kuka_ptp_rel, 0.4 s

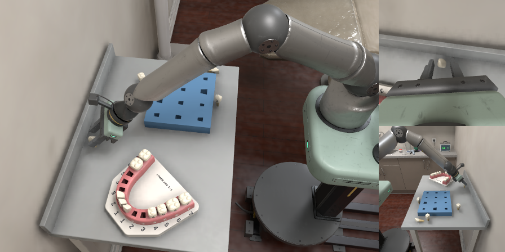R joints -20 52 -10 82 64 5 122, 781 180 55, 68 15 -72, 24 -97 1, 39. Torso joints 541. Base. Camera 428 694 904, 7 -57 -82, -99 -13 0

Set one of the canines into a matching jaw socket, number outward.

PTP_REL {A1 -0.31, A2 0.72, A3 -0.45, A4 -0.81, A5 0.03, A6 0.25, A7 0.35}
GRIP(19.4)
